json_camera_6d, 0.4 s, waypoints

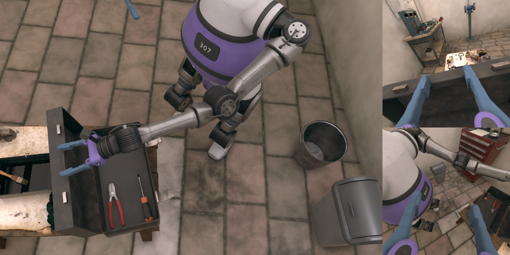R -138 -393 1061, 63 66 41, -65 73 -19, 100. L -383 99 1010, -95 30 11, -24 -88 40, 70. Camera 1326, 9 -44 -90
{"right": {"position": [-0.138, -0.393, 1.061], "rotation": [0.424, 0.144, -0.894, -0.652, 0.733, -0.192], "gripper": 0.100}, "left": {"position": [-0.383, 0.099, 1.010], "rotation": [-0.215, -0.358, -0.909, -0.237, -0.884, 0.404], "gripper": 0.070}}

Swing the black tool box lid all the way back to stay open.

{"right": {"position": [-0.138, -0.394, 1.061], "rotation": [0.424, 0.143, -0.894, -0.652, 0.734, -0.192], "gripper": 0.100}, "left": {"position": [-0.386, 0.100, 1.011], "rotation": [-0.213, -0.358, -0.909, -0.239, -0.883, 0.404], "gripper": 0.065}}
